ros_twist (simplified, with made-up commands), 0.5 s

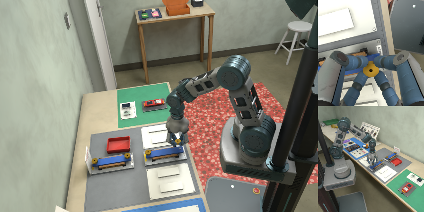R 377 83 83, 1 0 -100, -83 56 -1, 22, tips 0 -20 157, 20 0 157, 0 21 157, -21 0 157. Base. Camera 147 935 1004, 27 -74 -62, -96 -28 -8

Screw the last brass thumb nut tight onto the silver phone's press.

twist: {linear: {x: -0.017, y: 0.011, z: -0.024}, angular: {x: 0.00, y: 0.02, z: 0.26}}
gripper: {position: 0.008}
thumb: {thumb_x: 0.000, thumb_y: 0.000, thumb_z: 0.000}
index: {index_x: 0.002, index_y: 0.000, index_z: 0.000}
middle: {middle_x: 0.000, middle_y: 0.000, middle_z: 0.000}
ring: {ring_x: 0.000, ring_y: 0.000, ring_z: 0.000}
cmd_vel: {linear: {x: 0.000, y: 0.000}, angular: {z: 0.000}}
